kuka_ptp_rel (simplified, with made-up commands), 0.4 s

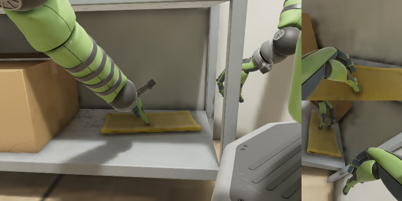R joints 33 63 12 131 -4 -65 -60, 529 -273 232, 28 -22 -94, 93 29 21, 41, tips 15 13 147, 23 69 144, 6 69 144. L joints 29 92 32 83 -32 -23 -18, 703 -7 170, 14 -57 -81, -95 16 -27, 40, tips 15 -13 147, 23 -68 143, 6 -68 144. Torso joints 35. Camera 46 469 498, 75 -58 -31, -62 -78 -3

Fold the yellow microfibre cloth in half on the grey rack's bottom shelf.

R: GRIP(40.7)
L: PTP_REL {A1 4.74, A2 -2.32, A3 -1.02, A4 6.49, A5 -2.34, A6 -2.29, A7 -0.52}
L: GRIP(40.4)
